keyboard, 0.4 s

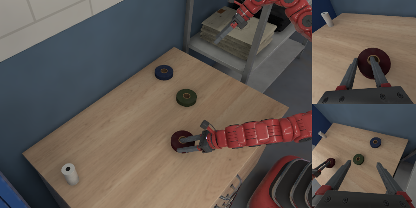R 273 729 1053, -63 77 -10, 27 34 90, 80. L 103 950 637, -75 61 25, 32 0 95, 38. Camera 1009, 0 74 67, 100 0 0

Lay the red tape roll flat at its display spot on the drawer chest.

L> d4 r3 s12 q1 x10
